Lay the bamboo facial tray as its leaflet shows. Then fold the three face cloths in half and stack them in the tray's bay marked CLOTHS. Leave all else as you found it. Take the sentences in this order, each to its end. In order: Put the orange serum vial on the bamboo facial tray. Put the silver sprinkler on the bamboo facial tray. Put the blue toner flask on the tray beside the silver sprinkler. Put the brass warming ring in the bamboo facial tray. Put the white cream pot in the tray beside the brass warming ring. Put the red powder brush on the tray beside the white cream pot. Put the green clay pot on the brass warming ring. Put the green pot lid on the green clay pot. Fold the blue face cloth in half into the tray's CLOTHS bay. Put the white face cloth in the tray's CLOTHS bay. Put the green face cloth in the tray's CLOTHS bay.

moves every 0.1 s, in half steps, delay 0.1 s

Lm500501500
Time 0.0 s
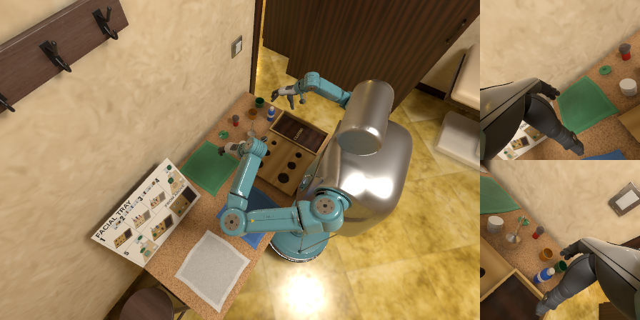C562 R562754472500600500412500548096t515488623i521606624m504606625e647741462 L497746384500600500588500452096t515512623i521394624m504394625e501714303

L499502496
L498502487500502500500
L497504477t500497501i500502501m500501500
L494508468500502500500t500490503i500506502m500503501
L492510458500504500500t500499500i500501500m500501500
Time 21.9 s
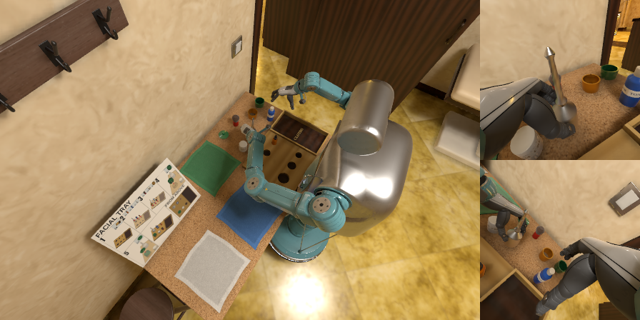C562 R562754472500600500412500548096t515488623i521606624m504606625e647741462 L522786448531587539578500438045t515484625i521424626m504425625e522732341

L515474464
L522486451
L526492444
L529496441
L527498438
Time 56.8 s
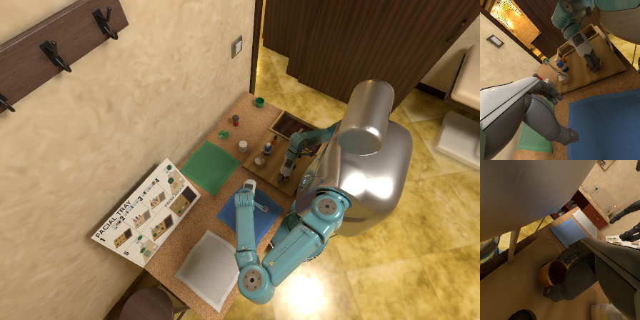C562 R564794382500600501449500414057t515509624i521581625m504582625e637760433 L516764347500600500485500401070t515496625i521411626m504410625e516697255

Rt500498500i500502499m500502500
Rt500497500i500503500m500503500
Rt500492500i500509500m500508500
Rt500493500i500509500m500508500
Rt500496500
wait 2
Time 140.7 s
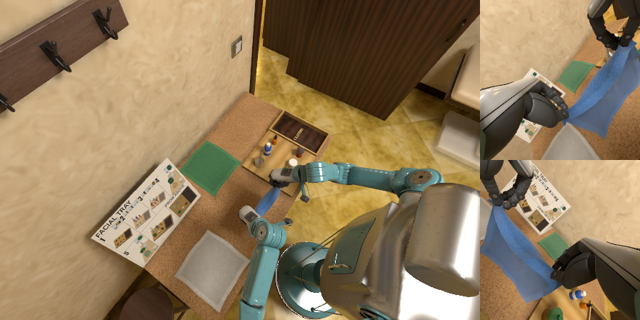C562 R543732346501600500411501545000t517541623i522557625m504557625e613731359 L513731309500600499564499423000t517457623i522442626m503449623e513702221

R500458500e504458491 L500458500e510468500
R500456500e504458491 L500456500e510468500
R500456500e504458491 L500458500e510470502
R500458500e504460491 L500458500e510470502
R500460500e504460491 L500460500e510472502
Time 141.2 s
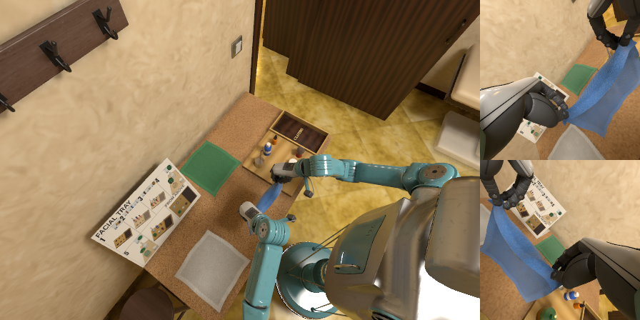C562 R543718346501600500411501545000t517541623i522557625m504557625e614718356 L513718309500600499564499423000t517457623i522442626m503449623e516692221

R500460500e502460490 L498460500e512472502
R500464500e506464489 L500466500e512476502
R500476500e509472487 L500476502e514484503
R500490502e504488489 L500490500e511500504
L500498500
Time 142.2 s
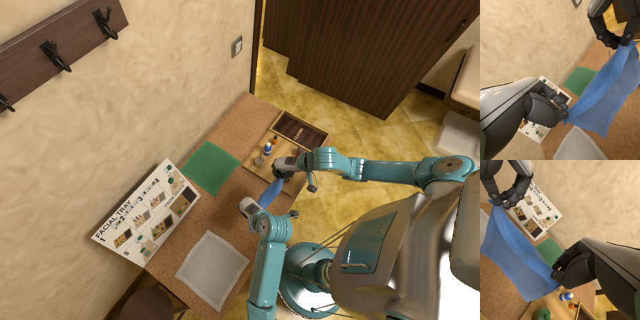C562 R543710346501600500411501545000t517541623i522557625m504557625e615710353 L513710309500600499564499423000t517457623i522442626m503449623e520687222

B500497500
B500491501
B500483501
B500476502
B500470502
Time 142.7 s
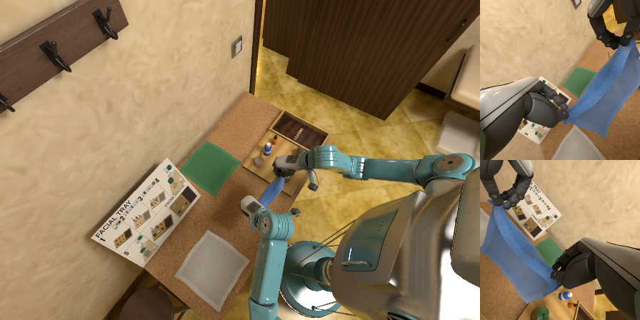C562 R545710350501600500410501545000t517541623i522557625m504557625e619710358 L515710312500600499564499423000t517457623i522442626m503449623e523687227

B500464502
R500500500 B501459503
B501453504
B500448504
B500444504
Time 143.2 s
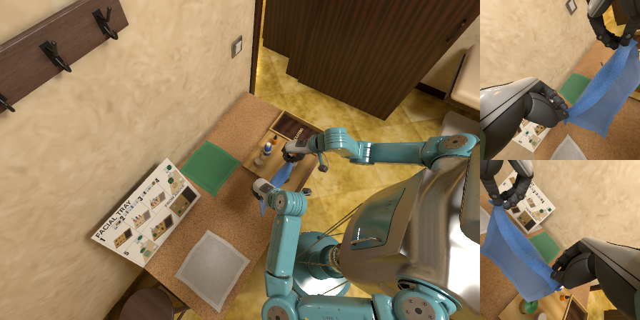C562 R557710368501600500410501544000t517541623i522557625m504557625e631710378 L527710330500600499565499424000t517457623i522442626m503449623e537687246

B501440504
B501437504
B500434505
B500432505
B501430505
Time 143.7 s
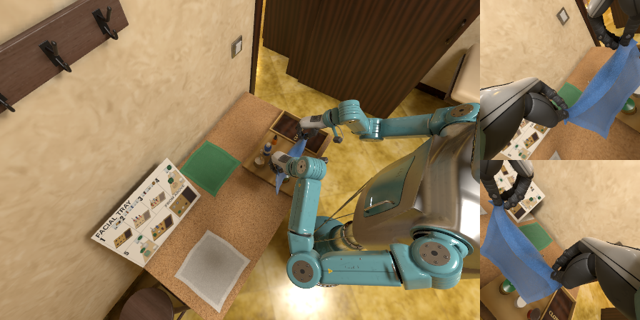C562 R574710396501600500409501542000t517541623i522557625m504557625e648710408 L545710358500600499566499425000t517457623i522442626m503449623e557687275

B501429505
B501429505
B501430505
B500431505
B500432505
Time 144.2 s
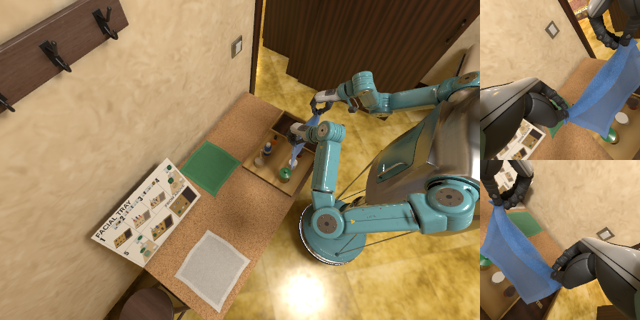C562 R593710429501600500408501540000t517541623i522557625m504556625e667710442 L565710390500600499567499426000t517457623i522442626m503449623e578687306

B501435505
B501438504
B500441504
B500445504
B501450504
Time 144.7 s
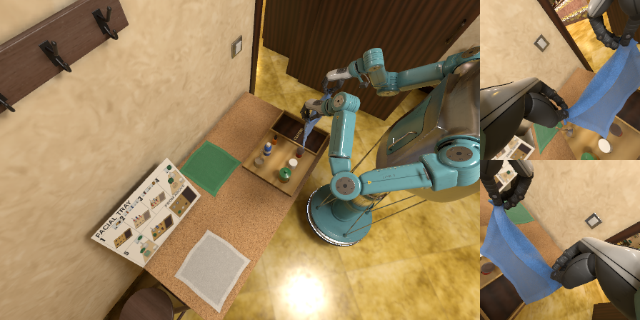C562 R609710457501600500408501539000t517541623i522557625m504556625e682710471 L582710418500600499569499427000t517457623i522442626m503449623e596687334

B501455503
B500460503
B500466502
B500473502
B500479501
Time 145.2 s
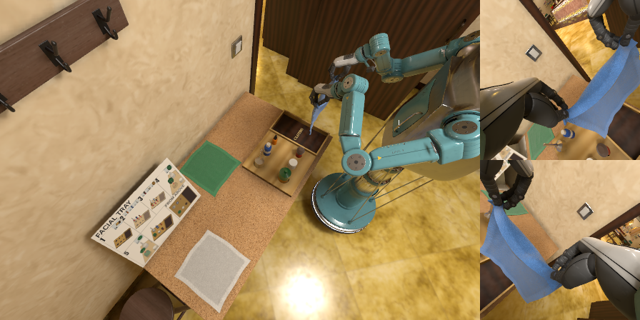C562 R620710476501600500407501538000t517541623i522557625m504556625e692710489 L593710436500600499569499428000t517457623i522442626m503449623e607687352

B500485501
B500492501
B501496503
B502494509
B504486521
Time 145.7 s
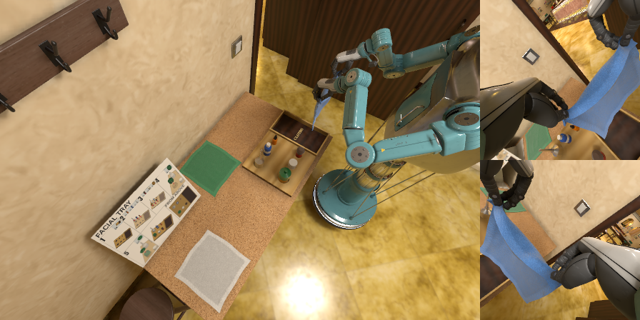C562 R622710481501600500407501537000t517541623i522557625m504556625e693710493 L595710441500600499570499428000t517457623i522442626m503449623e609687355

B507477533
B510470543
B513464553
B515458561
B517454567
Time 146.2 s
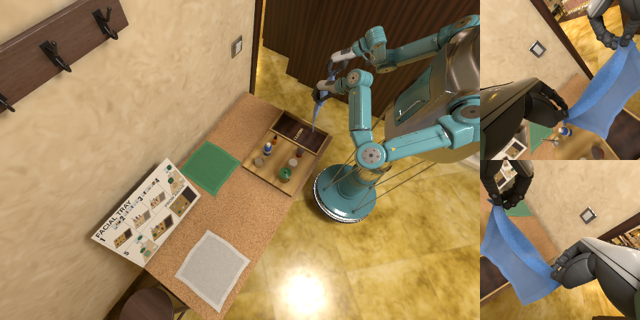C562 R613710481501600501402501522000t518541623i522557625m504556625e680710507 L594710437500600499580499441000t517457623i522442626m503449623e623687356

B518451572
B519450575
B519449576
B519450575
B518452572
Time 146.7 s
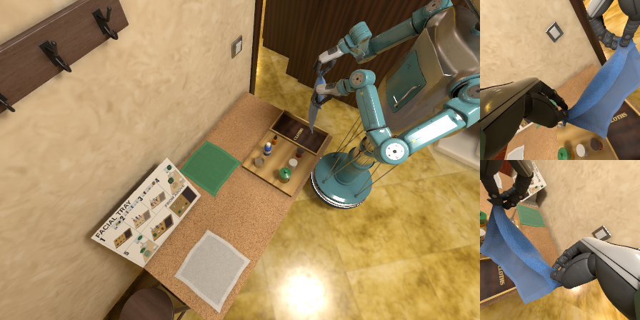C562 R600710481501600501400501496000t518541623i522557625m504556625e661710521 L592710433500600499593499463000t516457623i522442626m503449623e640687361

B517454568
B515458562
B513464554
B510470544
B508477534
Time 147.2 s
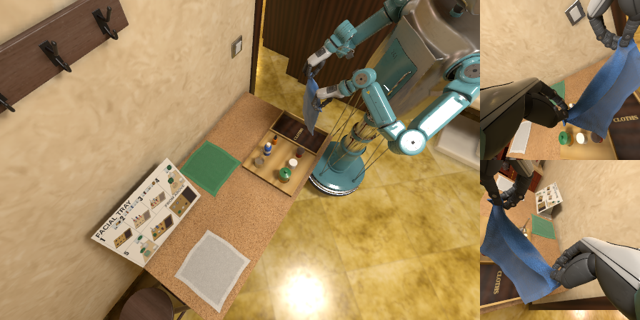C562 R587710476501600501405501470000t519541623i522557625m504555625e633710531 L592710428501600499599499489000t516456623i522442626m503449623e658687372

B505485523
B502493512
hold
hold
hold
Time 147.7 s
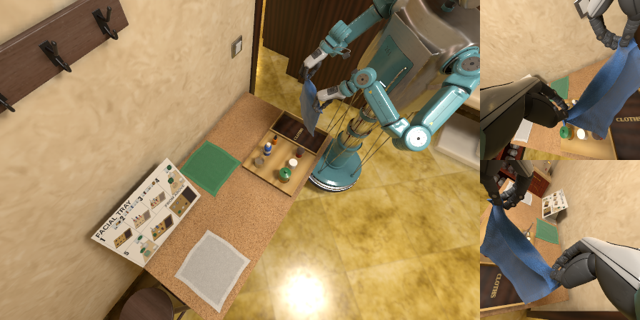C562 R585710474500600501407501464000t519541623i522557625m504555625e629710532 L592710427501600499600499495000t516456623i522442626m503449623e661687373

hold
hold
hold
hold
hold
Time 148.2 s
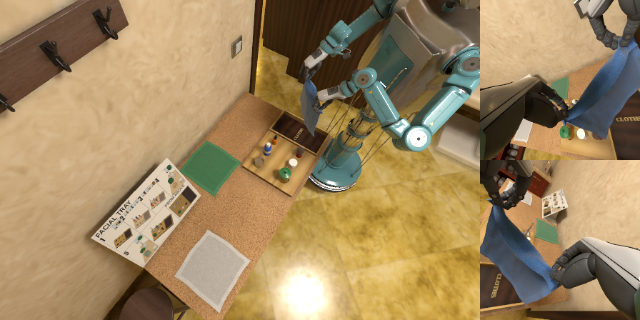C562 R585710474500600501407501464000t519541623i522557625m504555625e629710532 L592710427501600499600499495000t516456623i522442626m503449623e661687373

hold
hold
hold
hold
hold
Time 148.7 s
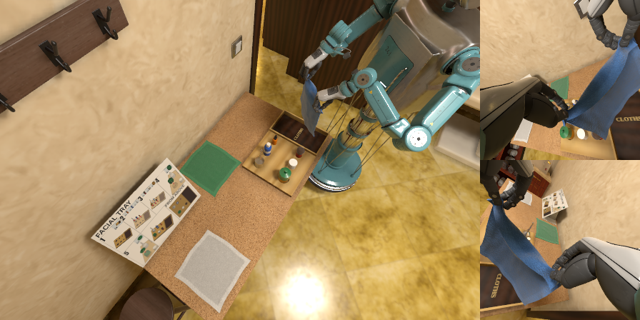C562 R585710474500600501407501464000t519541623i522557625m504555625e629710532 L592710427501600499600499495000t516456623i522442626m503449623e661687373

hold
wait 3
R500500502500498500500 L504500501500498500500
R500498502498494502500e492496517 L507502504502494502500
R497498504498490502500e488492526 L511502506502492502500
R495500505500488500500 L516500509500488500500
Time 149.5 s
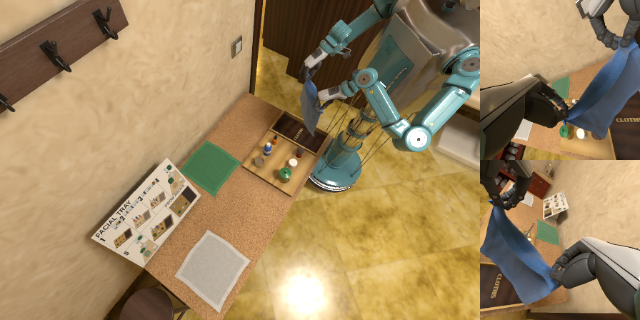C562 R584710475500600500408500461000t519541623i522557625m504555625e628709535 L594710427500600500600500498000t516456623i522442626m503449623e661688374

R494500507500486500500 L520500512500486498500
R494500507500484500500e493496523 L523500515500484498500
R494500507500480500500i497474487 L527500518500480500500
R494500509500476500500 L530500521498476500500
R494500509500476500500 L530500523498476500500
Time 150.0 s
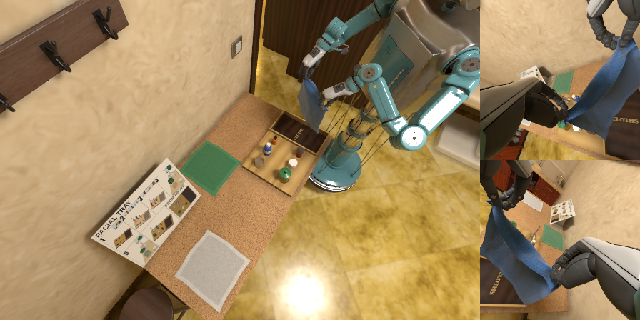C562 R583710477500600500416500446000t519541623i522557625m504554624e626708540 L600710432500600500599500515000t516456623i522442626m502449623e659691377

R494500507500476500500 L530500523500476500500
R495500505498476500500 L530500523500476500500e481500523
R495500505500476500500 L531500527500476500500e474482517
R495500505500476500500 L529500528500476500500e461442502
R495500503500476500500 L529500528500476498500e452412496
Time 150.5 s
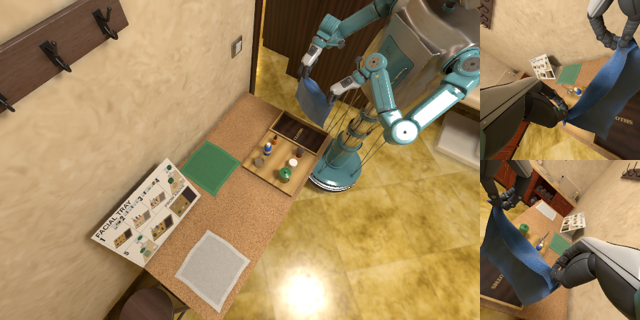C562 R582710478500600500430500428000t519541623i522557625m504554624e625707545 L609710439499600500593501537000t515456623i522442626m502449623e653687382

R495502503500476500500 L528500524500476498500t505467481e453404503
R496500501500476500500 L527500526500476498500e456412517
R498500502500476500500 L527500526500474498500e459422530
R498500502500476500500t501534481 L527500528500474500500e462430537
R498500500500478500500 L523500527500478500500e468442536
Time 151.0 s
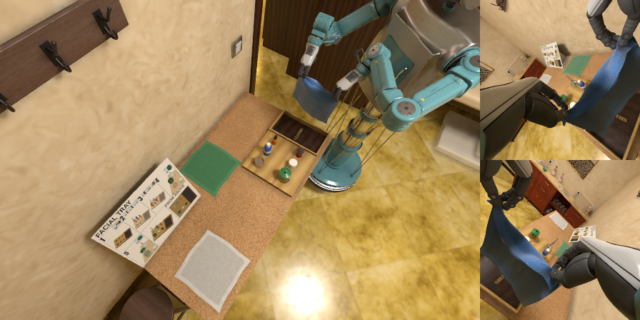C562 R581710479500600500448500415000t520542623i522557626m504553624e624705547 L616710445500600499582501557000t515456623i522442626m502449623e641664388

R498500498500480500500 L519498524500480498500e475456540
R500500498500484500500 L516498520502484498500e484468529
R500500500500488500500m501490495 L513500515502488500500e488476526
R500500500500490500500 L510500512500490500500e491484525
R500500500500492500500 L506500509500492500500e493484515
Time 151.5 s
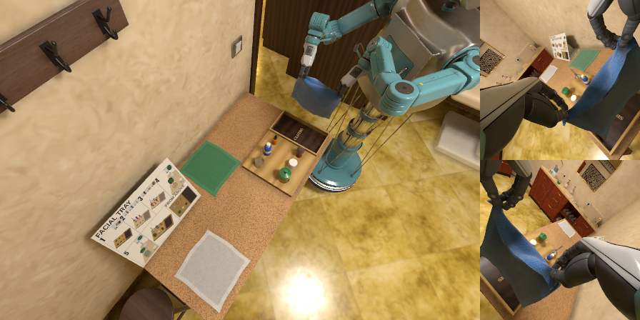C562 R581710478500600500460500408000t520542623i522557626m504553624e622704547 L620710450500600500574500567000t515456623i522442626m502449623e637657395

L503500505
hold
hold
hold
hold
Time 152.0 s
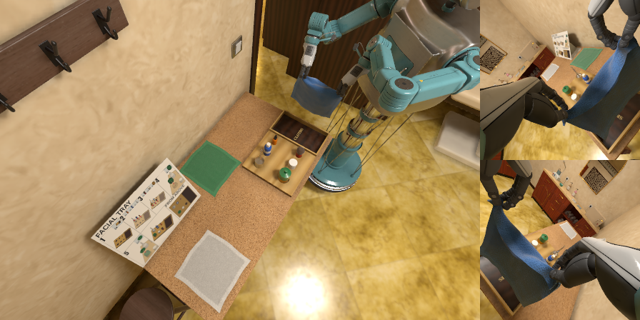C562 R581710478500600500462500407000t520542623i522557626m504553624e622703547 L621710451500600500572500569000t515456623i522442626m502449623e636654397

R500502500 L500502500
R500512500e497506505 L500512500e500516500
R500526500e493518513 L500526500e498532500
R498540500e491530514 L498542500e496542501
R498552500e493538515 L498552500e494546501
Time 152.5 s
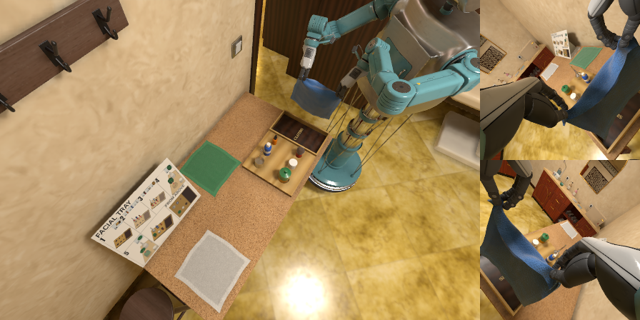C562 R580715478500600500462500407000t520542623i522557626m504553624e621707550 L621716451500600500572500569000t515456623i522442626m502449623e636660397

R500554500e495542513 L500552500e494546501
R500548500e494540509 L500548500e493544503
R500542500e493538507 L500542500e494540501
R500540500e493536507 L500538500e494538501
R500538500e492536509 L500538500e493536503
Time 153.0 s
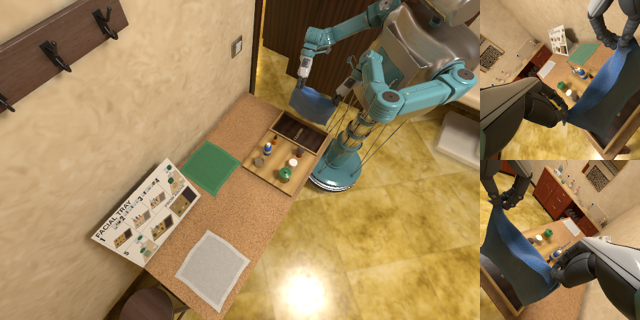C562 R580729478500600500462500407000t520542623i522557626m504553624e620718552 L620728451500600500572500569000t515456623i522442626m502449623e634672397

R500538500e490534508 L500540500e491536502
R500532500e488532508 L502534500e491534502
R500518500e486522507 L502518500e494524501
Re491506506 L500504500
hold
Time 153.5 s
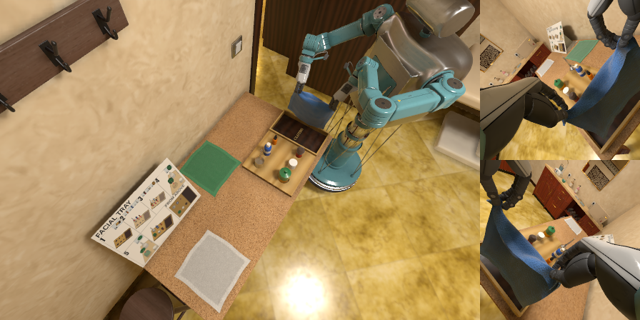C562 R580735478500600500462500407000t520542623i522557626m504553624e617724554 L621735451500600500572500569000t515456623i522442626m502449623e632679397

R502500500
hold
hold
hold
Rt501535480
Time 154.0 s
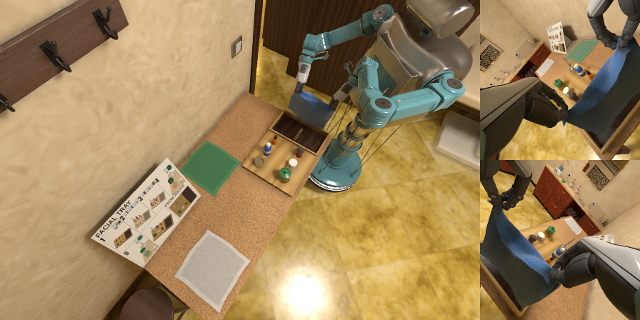C562 R581735478500600500462500407000t520542623i522557626m504553624e617724554 L621735451500600500572500569000t515456623i522442626m502449623e632679397

hold
hold
hold
hold
hold
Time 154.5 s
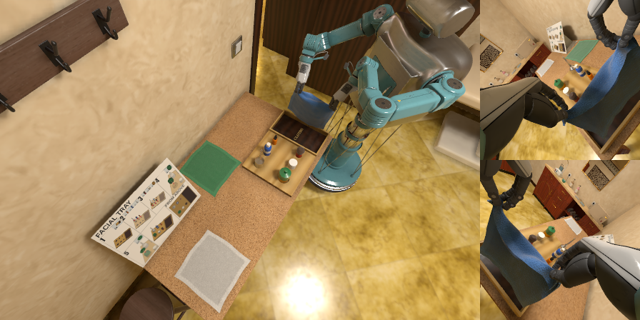C562 R581735478500600500462500407000t520542623i522557626m504553624e617724555 L621735451500600500572500569000t515456623i522442626m502449623e632679397

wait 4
R498502500 L498500500e500492500
R496506499 L496500497e500484498
R495510497 L495502497e500480498
R493512494 L493502496e502480502
R493514496 L493504494e502482500
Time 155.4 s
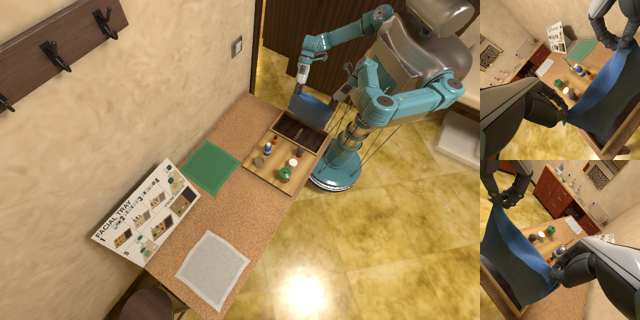C562 R580736478500600500462500407000t520542623i522557626m504553624e617724554 L620735451500600500572500569000t515456623i522442626m502449623e632676397

R493520496 L493508494500498498500e502486500
R495526497 L495516497e500492500
R495528497 L498522498500500500500e499496506
R498530500 L500528498e498506508
R500530500 L500528500
